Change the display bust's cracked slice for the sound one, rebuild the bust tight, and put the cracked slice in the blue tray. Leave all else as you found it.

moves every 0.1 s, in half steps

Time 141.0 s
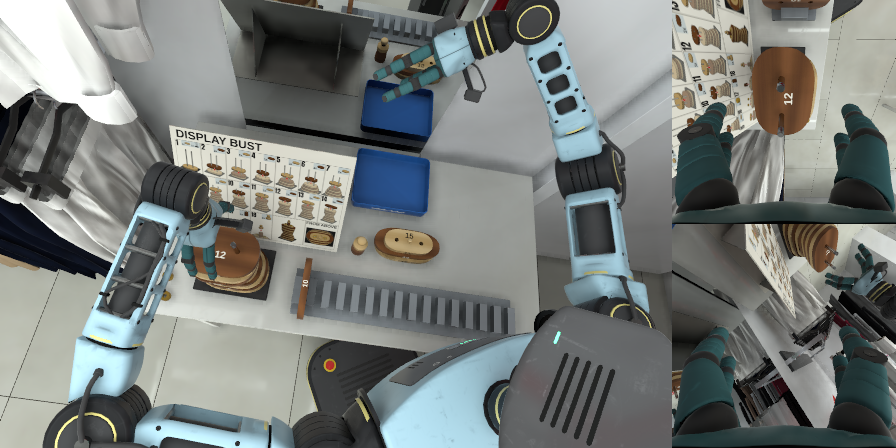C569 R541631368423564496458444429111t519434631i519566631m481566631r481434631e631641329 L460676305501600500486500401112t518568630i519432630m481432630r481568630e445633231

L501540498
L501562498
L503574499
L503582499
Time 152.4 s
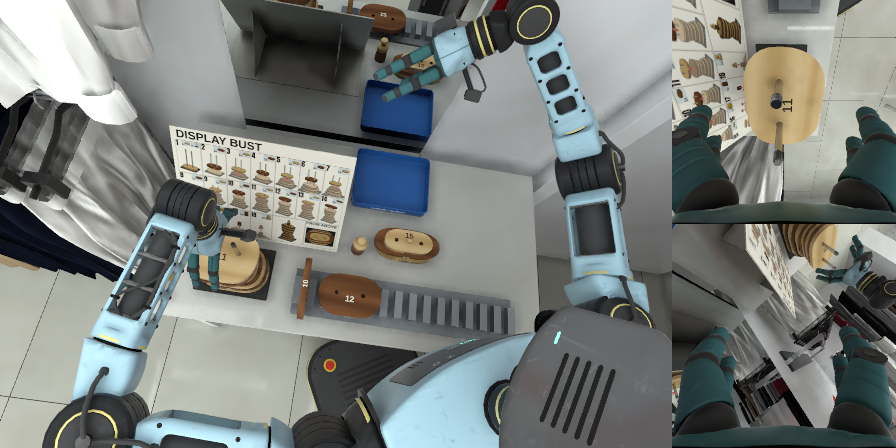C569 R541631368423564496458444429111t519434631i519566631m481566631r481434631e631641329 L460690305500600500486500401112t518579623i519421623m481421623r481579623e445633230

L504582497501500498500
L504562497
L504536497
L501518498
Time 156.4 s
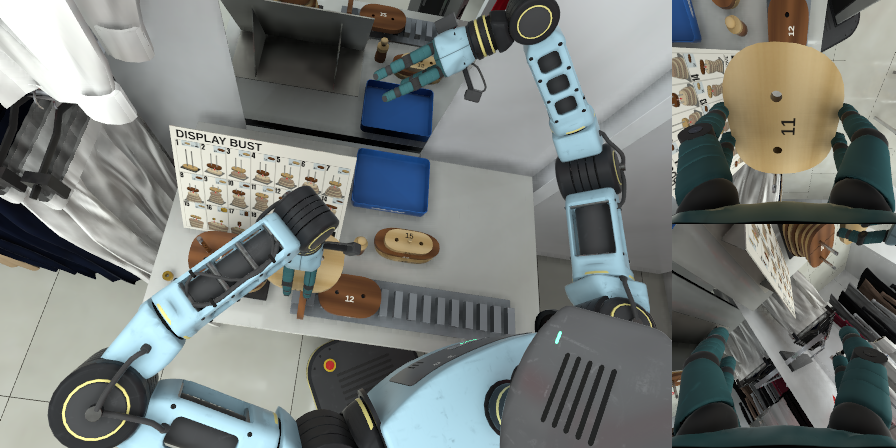C569 R542631368423564496458444429111t519434631i519566631m481566631r481434631e631641329 L506672295499600500487500401111t518563631i519436631m481436631r481563631e450621241

L613540474
L599564475
L581588478
L563604482
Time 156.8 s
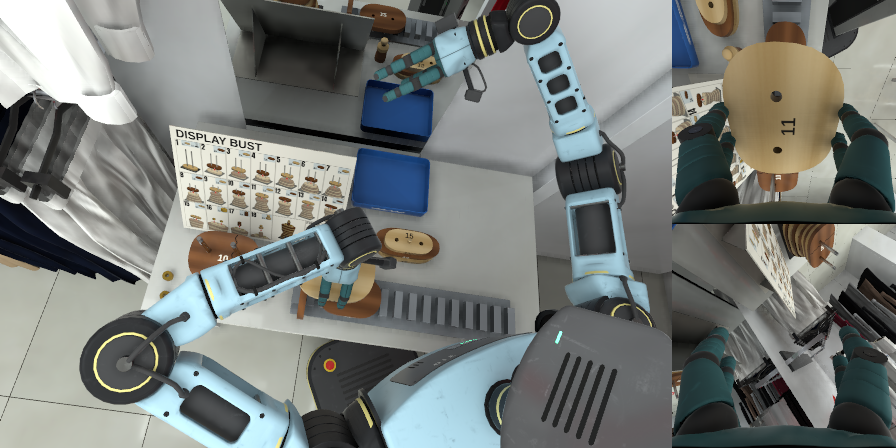C569 R542631368423564496458444429111t519434631i519566631m481566631r481434631e631641329 L521682292499600500487500401111t518563631i519436631m481436631r481563631e455620252

L549614486
L542618487e523540549
L539620487
L536620488
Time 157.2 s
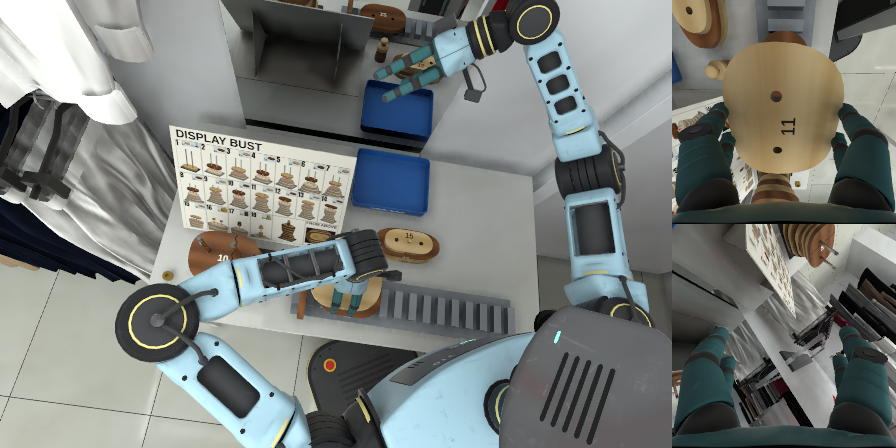C569 R542631368423564496458444429111t519434631i519566631m481566631r481434631e631641329 L528702290499600500487500401111t518563631i519436631m481436631r481563631e459626261

L536620488
L535620487
L531622490
Re499500502 L524618490e530564533
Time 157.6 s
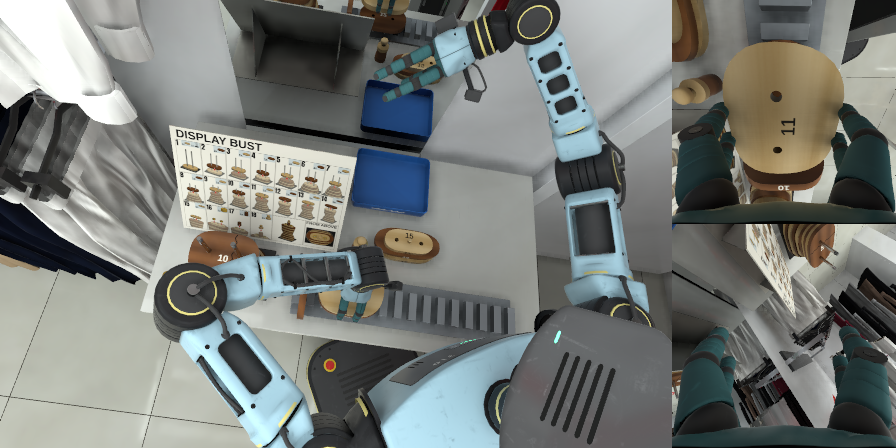C569 R542631368423564496458444429111t519434631i519566631m481566631r481434631e631641329 L533721289499600500487499401111t518563631i519436631m481436631r481563632e465636268

L514596492e522552522
L506566494e514534512
L503544495
L502532497t500474504r500463504
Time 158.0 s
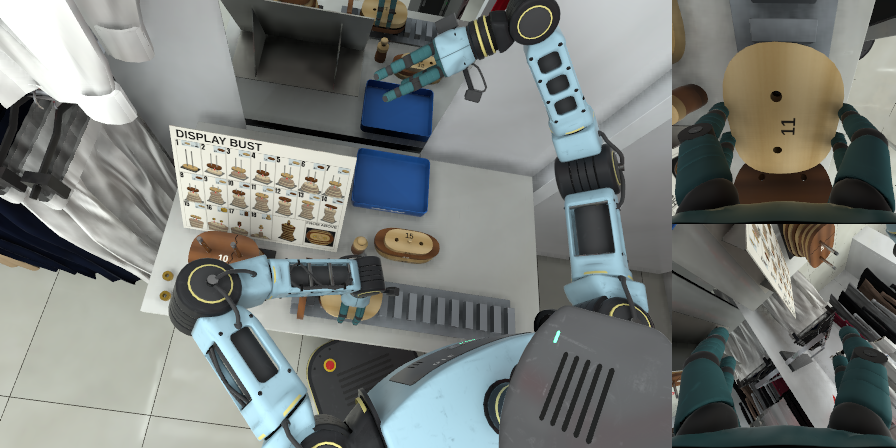C569 R542631368423564496458444429111t519434631i519566631m481566631r481434631e631641329 L534732289500600500487500401111t518563631i519436631m481436631r481563632e468643272

L501522498
hold
L499504497
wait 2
Lt500487503i500520504m500520504r500482504
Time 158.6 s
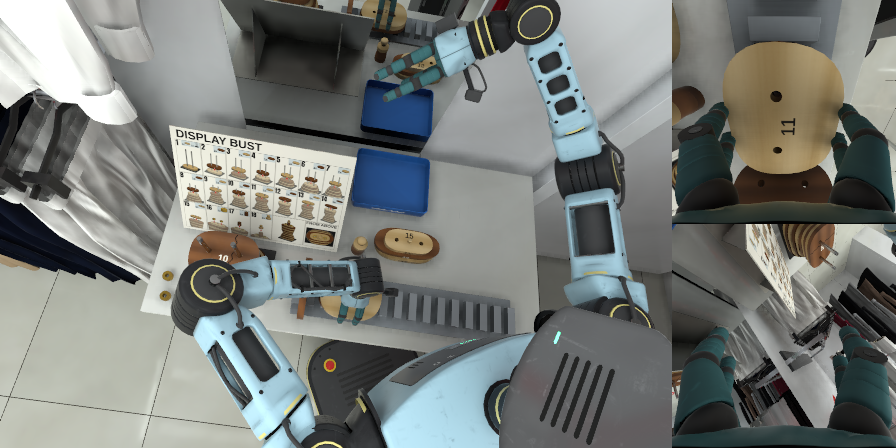C569 R542631368423564496458444429111t519434631i519566631m481566631r481434631e631641329 L534734289500600500487500401112t518563631i519435631m481435631r481564631e468645272

Lt500499500i500500501m500500501r500499500
Lt500502500i500498500m500498500r500502500
Lt500504500i500496499m500496499r500504499
Lt500511495i500491495m500491495r500510495
Lt500515491i500485490m500485490r500515491
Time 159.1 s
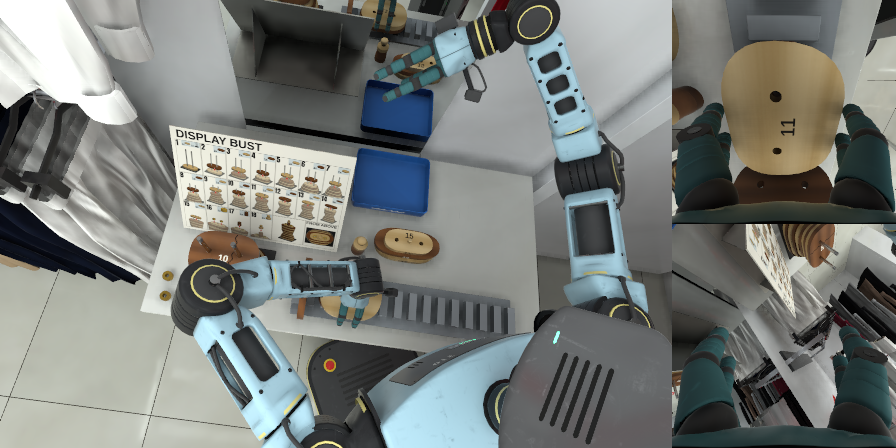C569 R542631368423564496458444429111t519434631i519566631m481566631r481434631e631641329 L534735289500600500487500401112t518571628i519428628m481428628r481571629e468645272

Lt500511493i500490493m500489493r500511493
Lm500495496
Lt500501499
hold
L501486498
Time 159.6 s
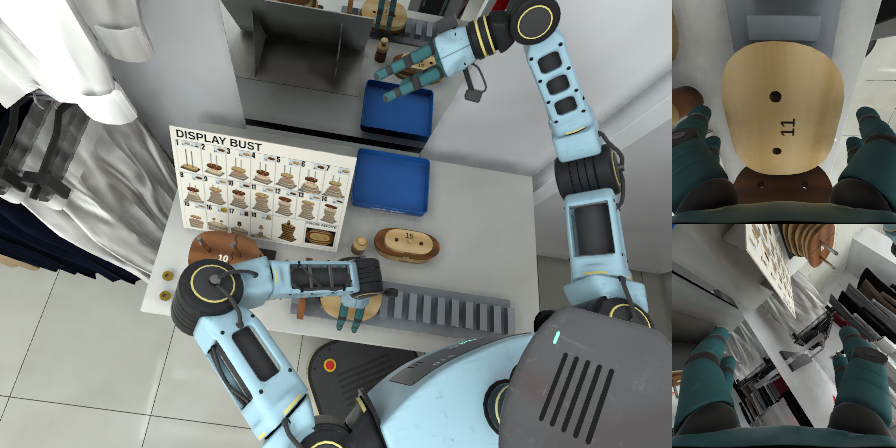C569 R542631368423564496458444429111t519434631i519566631m481566631r481434631e631641329 L534734289500600500487500401112t518579623i519420623m481421623r481579623e468645272

L501462498
L490434501
L470408504
L442400509
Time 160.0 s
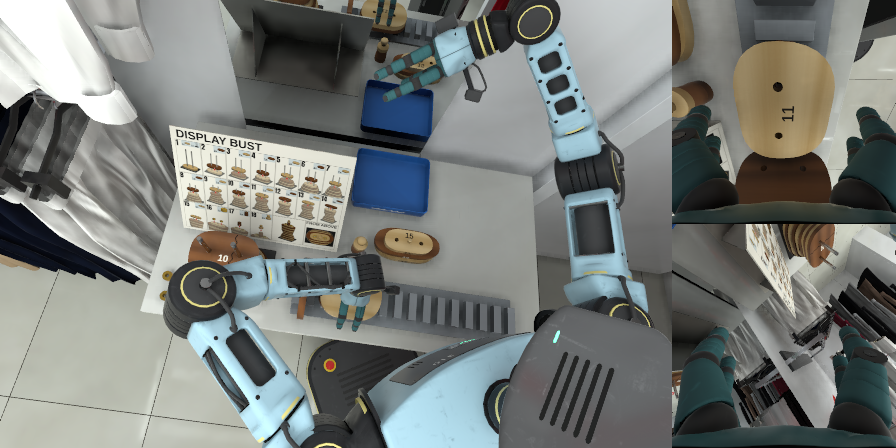C569 R542631368423563496458444429111t519434631i519566631m481566631r481434631e631641329 L533726289500600500487500401112t518580623i519420622m481421623r481579623e465640269

L414404514e435440423
L392414518e434448408
L381420521
L375424522
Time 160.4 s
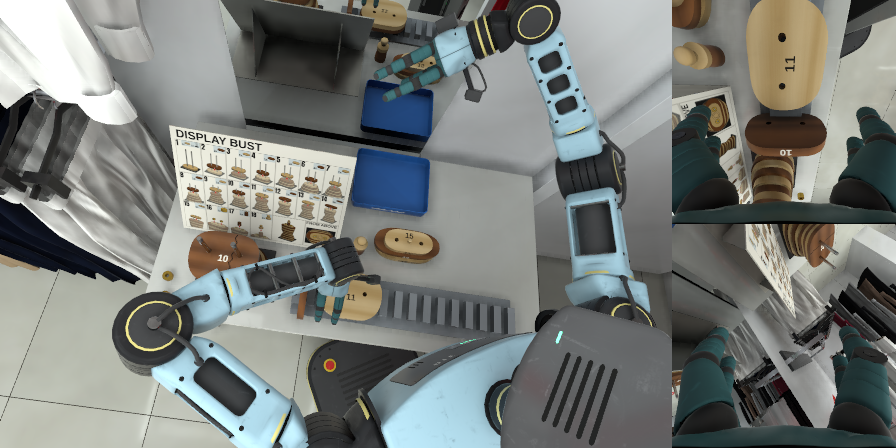C569 R542631368423563496458444429111t519434631i519566631m481566631r481434631e631641329 L518711292501600501487501401112t518580623i519420622m481421623r481579623e455632256

L375424522
L375422522
L377422523
L375422522
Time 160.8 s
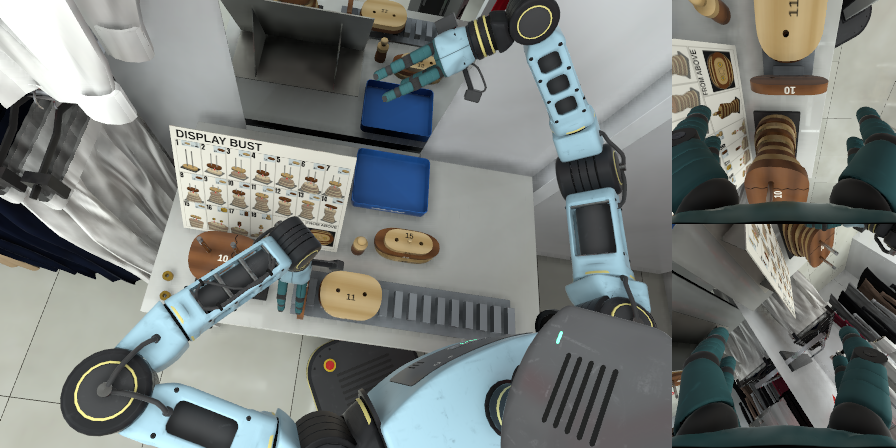C569 R542631368423564496458444429111t519434631i519566631m481566631r481434631e631641329 L498699296501600500487501401112t518580623i519420622m481421623r481579623e447629239

L377422523
L375422524
L375424524e496490466
L375424522e499486477
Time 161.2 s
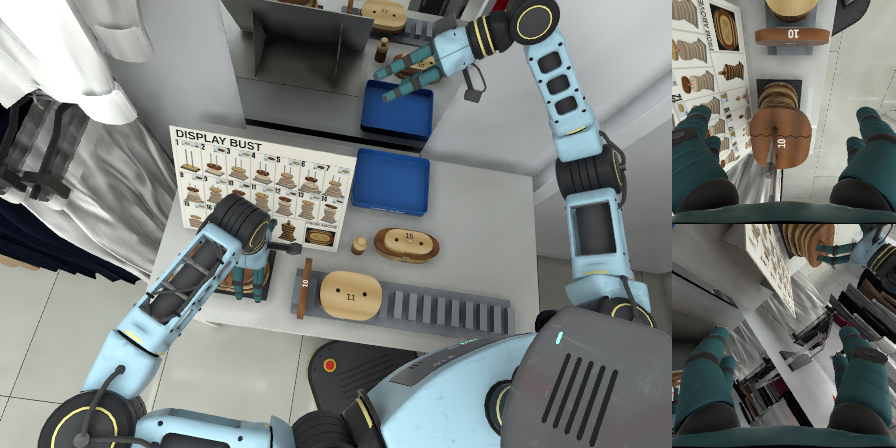C569 R542631368423564496458444429111t519434631i519566631m481566631r481434631e631641329 L478687300501600500486501401112t518580623i519420622m481421623r481579623e445628230

L375422522e502482488
L396434518
L434456511
L469480503500502504500
